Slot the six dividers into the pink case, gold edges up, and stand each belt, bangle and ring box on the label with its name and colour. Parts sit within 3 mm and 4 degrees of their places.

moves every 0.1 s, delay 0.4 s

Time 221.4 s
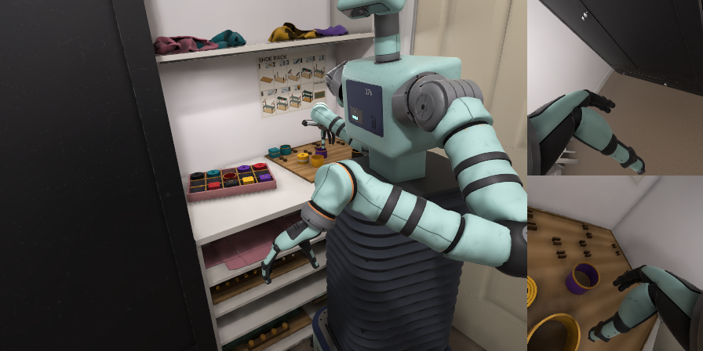C523 R571625613500600501561500579072t513497605i518581605m504581605e607603541 L504607376500600500597500524081t513510603i518411604m503410605e592584353

R535508504500505500500e526464501
R523508504e516475502
R510504503e507488502
R502500502
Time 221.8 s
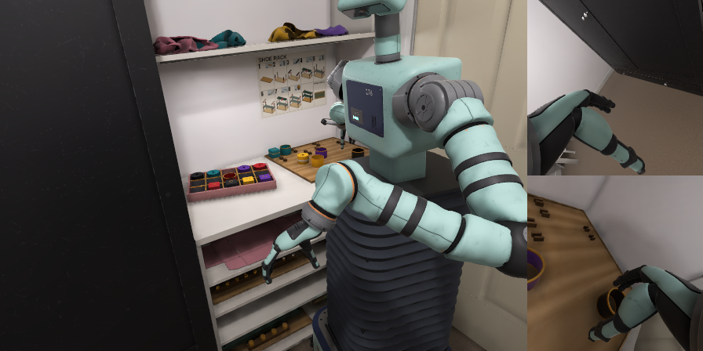C523 R593627613500600500571500570072t513497605i518581605m504581605e628583540 L505607376500600500597500524081t513510603i518411604m503410605e592584353

hold
hold
R499499500
hold
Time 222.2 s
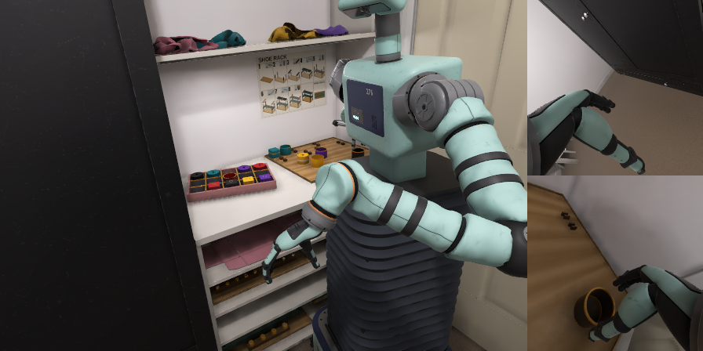C523 R602630614500600500573500568072t513497605i518581605m504581605e632576541 L505607376500600500597500524081t513510603i518411604m503410605e592584353

R499499500
R498499499
hold
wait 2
R500506503500501500500e501497506
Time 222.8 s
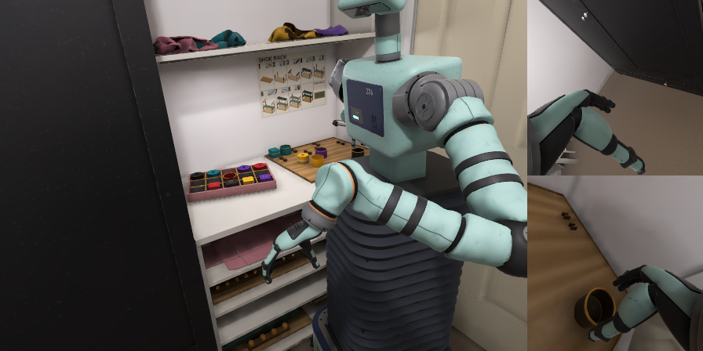C523 R602630614500600500573500568072t513497605i518581605m504581605e632577541 L505607376500600500597500524081t513510603i518411604m503410605e592584353

R500512504e500499507
R500511503e498503503
R500509501e498503501
R500505500
hold
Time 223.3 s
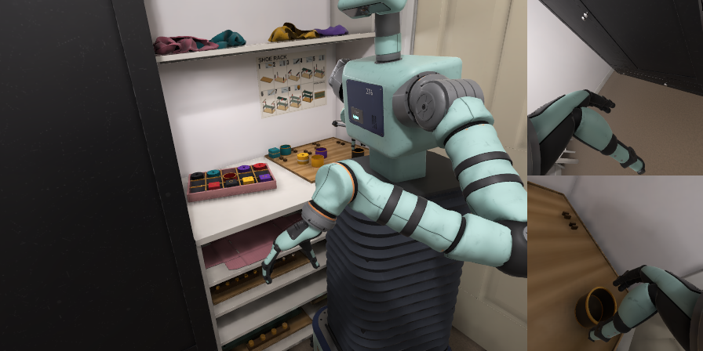C523 R602632615500600500574500568072t513497605i518581605m504581605e632576542 L505607376500600500597500524081t513510603i518411604m503410605e592584353

hold
hold
hold
Rt500505500i500495500m500494500
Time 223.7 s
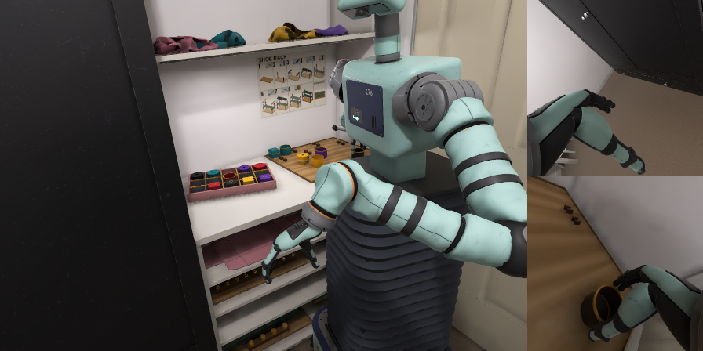C523 R602635615500600500574500568072t513497605i518581605m504581605e631577542 L505607376500600500597500524081t513510603i518411604m503410605e592584353

Rt500511500i500489500m500489500
Rt500511500i500489500m500488500
Rt500510500i500490500m500495500
Rt500499500i499500500m499500500
Rt500506500i499497500m500499500
Rt501513500i499493500m500496500
